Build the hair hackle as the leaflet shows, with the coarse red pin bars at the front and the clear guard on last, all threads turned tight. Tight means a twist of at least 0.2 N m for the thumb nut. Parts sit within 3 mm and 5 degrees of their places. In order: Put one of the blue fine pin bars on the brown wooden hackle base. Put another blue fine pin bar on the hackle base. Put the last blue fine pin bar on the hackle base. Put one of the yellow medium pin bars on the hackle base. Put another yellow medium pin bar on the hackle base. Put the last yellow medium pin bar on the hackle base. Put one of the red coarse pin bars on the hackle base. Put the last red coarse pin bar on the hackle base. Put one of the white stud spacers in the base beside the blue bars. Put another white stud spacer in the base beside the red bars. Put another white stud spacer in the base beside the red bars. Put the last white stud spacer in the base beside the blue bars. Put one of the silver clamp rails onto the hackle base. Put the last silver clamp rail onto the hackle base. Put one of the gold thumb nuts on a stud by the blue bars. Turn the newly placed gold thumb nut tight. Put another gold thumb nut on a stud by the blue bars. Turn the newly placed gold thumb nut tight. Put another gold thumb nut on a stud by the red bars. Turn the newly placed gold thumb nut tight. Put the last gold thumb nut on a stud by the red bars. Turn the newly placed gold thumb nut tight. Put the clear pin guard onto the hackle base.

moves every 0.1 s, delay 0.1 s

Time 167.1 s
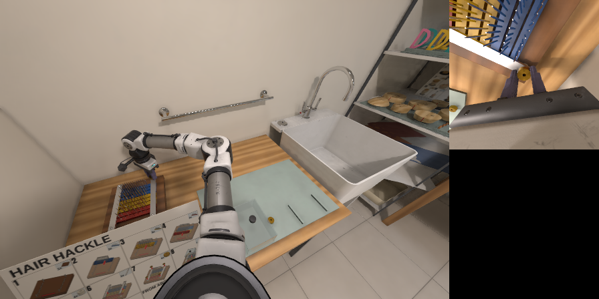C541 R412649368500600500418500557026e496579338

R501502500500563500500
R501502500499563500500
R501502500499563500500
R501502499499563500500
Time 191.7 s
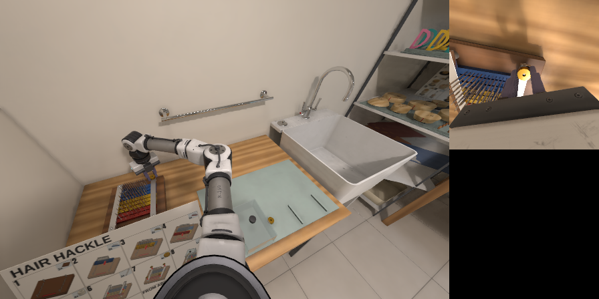C541 R412650368500600500578499562024e496586337

R501501499499562500500e500503500
R501501499499561500500
R500501499499561501500
R500501499499561501500e502506499
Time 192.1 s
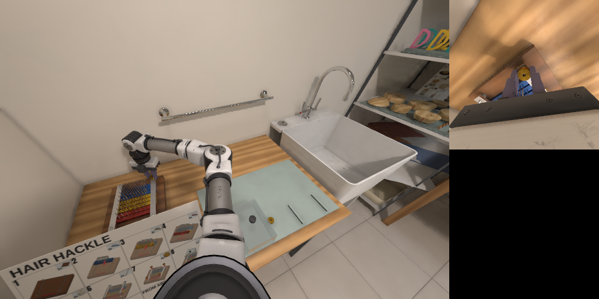C541 R412650368500600500596500472024e497588337

R500501499499561501500
R500501500499561500500e501503499
R500501500499561500500
R500501500500561500500e502504499
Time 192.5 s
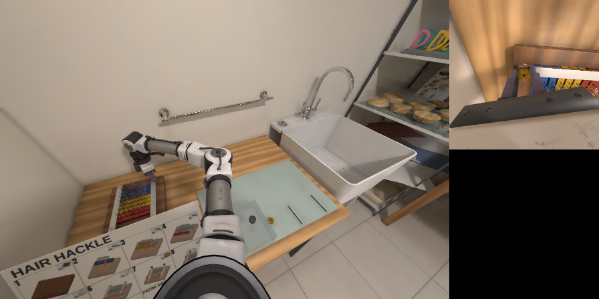C541 R412651368500600500552500415024e497590337

R500501500500549500500
R500501500500526500500
R500501500500508500500
hold
